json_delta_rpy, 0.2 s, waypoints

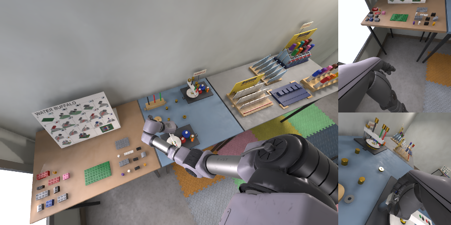R 422 -351 94, -3 -4 -100, -51 -86 5, 24, tips 14 27 124, 22 66 125, 5 66 124, -12 41 56, -27 39 52. L 77 288 172, -41 -34 -84, -86 -17 49, 96, tips 15 12 123, 26 -105 124, 5 -106 125, -16 -106 122, -40 -102 103. Base. Head -53 60. Camera 200 -53 975, 30 -40 -87, -80 -60 0

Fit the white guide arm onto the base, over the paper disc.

{"right": {"position": {"x": 0.0, "y": 0.0, "z": 2.0}, "grip": 0.30, "thumb": {"thumb_x": 0.0, "thumb_y": -2.7, "thumb_z": 0.0}, "index": {"index_x": -0.1, "index_y": 1.9, "index_z": 0.0}, "middle": {"middle_x": 0.0, "middle_y": 1.9, "middle_z": 0.0}, "ring": {"ring_x": 0.2, "ring_y": 0.2, "ring_z": 0.5}, "little": {"little_x": 0.1, "little_y": 0.5, "little_z": -0.4}}, "left": {"position": {"x": -0.1, "y": -0.1, "z": -0.1}}, "base": {"forward": 0.0, "left": -0.1, "turn_left": 0.0}}
